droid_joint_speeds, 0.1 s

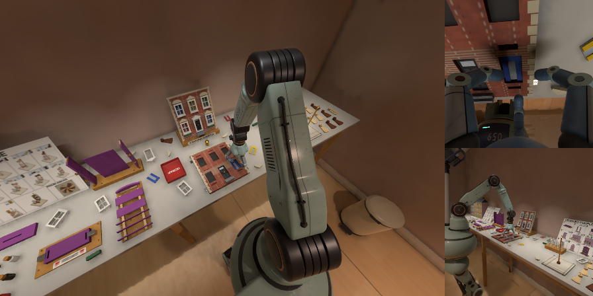R joints 17 39 112 0 32 107, 401 -135 44, -13 1 -99, -55 -83 6, 53, tips 0 -34 136, 31 19 136, -29 16 134. Torso joints 318. Base. Camera 35 174 745, 55 -31 -78, -49 -87 0

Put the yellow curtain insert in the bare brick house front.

[0.43, 0.13, -0.39, 0.14, 0.07, 0.76, 0.62, 0.000, 0.000, 0.000, 0.000, 0.000, 0.000, 0.000, 0.000, 0.000, 0.000, 0.000, 0.000, 0.00]
